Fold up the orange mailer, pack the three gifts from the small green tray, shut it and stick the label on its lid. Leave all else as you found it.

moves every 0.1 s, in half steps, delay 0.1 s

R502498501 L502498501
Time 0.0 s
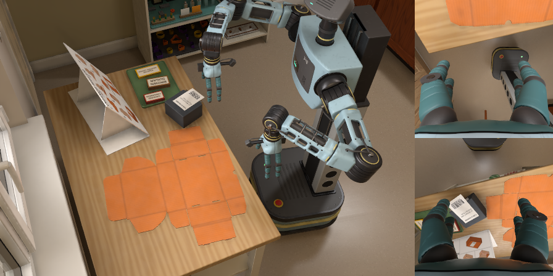C551 R509816579500600500518500402112t519434631i519566631m481566631r481434631e531772651 L559828500500600500482500598112t519566631i519434631m481434631r481566631e627789468

R500494503 L502492501
R502480504e501482498 L502478501e498478499
R502460504e501466498 L502460504e497462500
R502444504e501452498 L502446504e497450500
R503444502e500452497 L502446504e497448500
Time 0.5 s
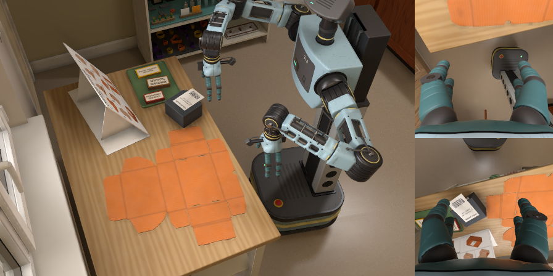C551 R509813579500600500518500402112t519434631i519566631m481566631r481434631e531770651 L559825500500600500482500598112t519566631i519434631m481434631r481566631e627787468

R502448501e500450497 L502448501e498448499
R502462501e498454499 L502460501e500450500
hold
hold
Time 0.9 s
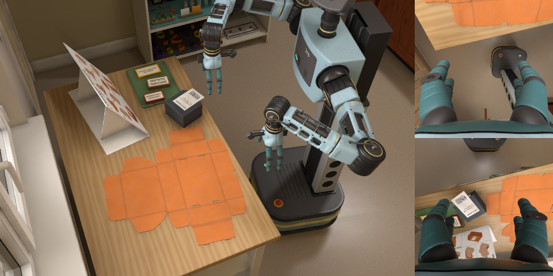C551 R509804579500600500518500402112t519434631i519566631m481566631r481434631e531762651 L559817500500600500482500598112t519566631i519434631m481434631r481566631e626779468

hold
hold
hold
B501503502
B503511506
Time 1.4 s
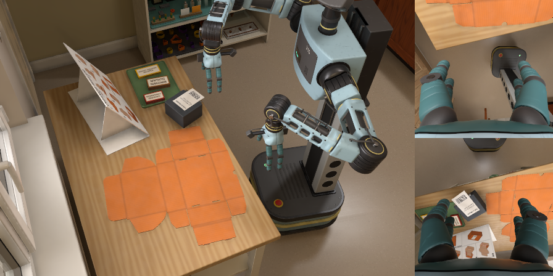C551 R509804579500600500518500402112t519434631i519566631m481566631r481434631e531760651 L559816500500600500482500598112t519566631i519434631m481434631r481566631e627777468

B507523511
R502498494 B510534516
B512543520
B514551524
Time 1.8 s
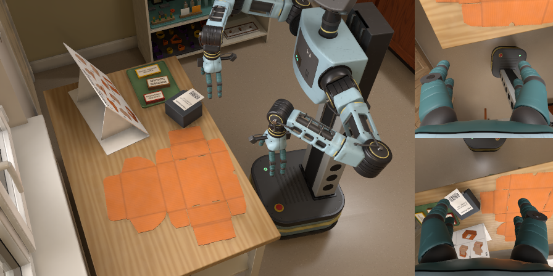C551 R509803569500600500521500402112t519434631i519566631m481566631r481434631e529760640 L561815491500600499479501598112t519566631i519434631m481434631r481566631e629777460

B516557527
B517561529
B517562530
B517562531
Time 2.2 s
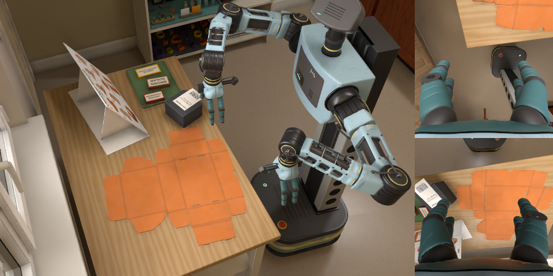C551 R510803535500600500528500404112t519434631i519566631m481566631r481434631e524760609 L567816462500600500472500596112t519566631i519434631m481434631r481566631e638777437

B516560530
B515556527
B514550524
B512542520
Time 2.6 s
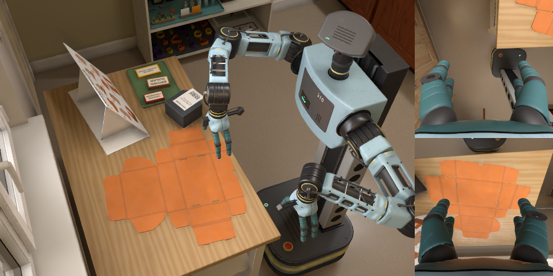C551 R514803499500600501536500407112t519434631i519566631m481566631r481434631e522760575 L578816431500600500464500593112t519566631i519434631m481434631r481566631e650777413

L500496507 B509533516
B506522510
B503511505
hold
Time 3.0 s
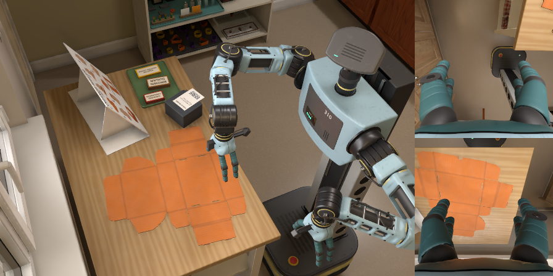C551 R517803479500600501541501409112t519434631i519566631m481566631r481434631e522760556 L585816414500600500459500591112t519566631i519434631m481434631r481566631e658777399

hold
hold
hold
hold
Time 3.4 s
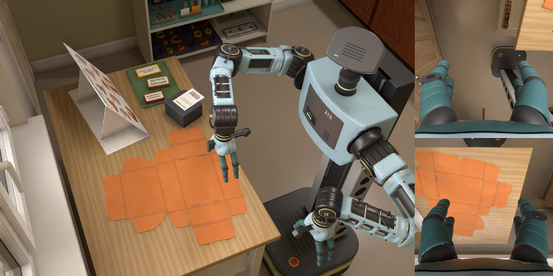C551 R517803479500600500541500409112t519434631i519566631m481566631r481434631e522760554 L585815414500600500459500591112t519566631i519434631m481434631r481566631e658777399

hold
hold
hold
hold
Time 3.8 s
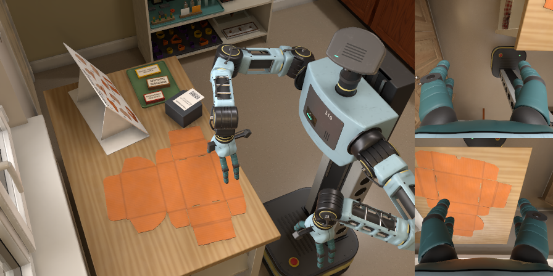C551 R518803478500600500541500409112t519434631i519566631m481566631r481434631e522760554 L585816413500600500459500591112t519566631i519434631m481434631r481566631e658777399

hold
hold
Re501498498 Le496510499
hold
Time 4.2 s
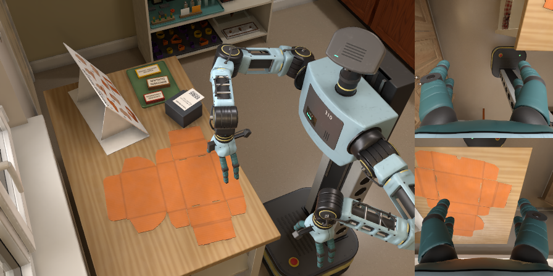C551 R518803478500600500541500409112t519434631i519566631m481566631r481434631e522760554 L585816413500600500459500591112t519566631i519434631m481434631r481566631e658777399

Re501496498 Le491522499
Le491528499
Le481550499
R493506513499492502500t500512500i500488500m500488500r500512500 L491504513500502503500t500488500i500512500m500512500r500488500
